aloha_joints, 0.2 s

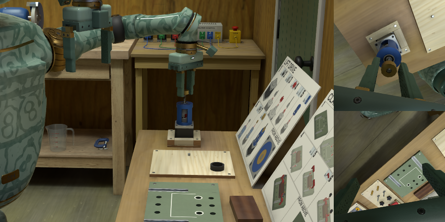R joints 141 9 -92 87 -91 118 -140, 411 16 338, 0 0 -100, 0 100 0, 110. L joints 74 98 -53 108 139 -121 -136, 368 521 164, 0 -1 -100, -17 -99 1, 33. Torso joints 247. Base. Camera 1180 -915 565, -50 82 -27, 85 52 1
[1.293, 1.709, -0.926, 1.891, 2.419, -2.112, -2.378, 0.30, 2.454, 0.151, -1.605, 1.520, -1.595, 2.055, -2.441, 1.00, 0.247, 0.000, 0.000, 0.000]

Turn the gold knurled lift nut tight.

[1.341, 1.709, -0.969, 1.891, 2.418, -2.116, -1.995, 0.30, 2.453, 0.151, -1.605, 1.520, -1.595, 2.055, -2.441, 1.00, 0.247, 0.000, 0.000, 0.000]
